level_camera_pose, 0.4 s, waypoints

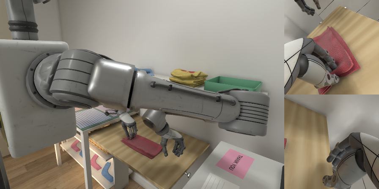R 147 483 663, 0 100 1, 93 0 36, 32, tips 15 27 134, 25 75 136, 7 75 135, -12 76 131. L -68 554 919, 12 99 1, -74 8 67, 13, tips 17 -39 136, 25 -70 136, 7 -68 136, -11 -58 131. Base. Camera 1299, 1 29 96, 100 -2 0
R537621416500600501593500536032t500500500i500500500m500500500r500500500 L483639480512599501426508567013t500500500i500500500m500500500r500500500 B500500500

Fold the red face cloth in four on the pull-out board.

Rm500500501 L483640480511599502426507567000t506458477i497525490m499515494r500497500
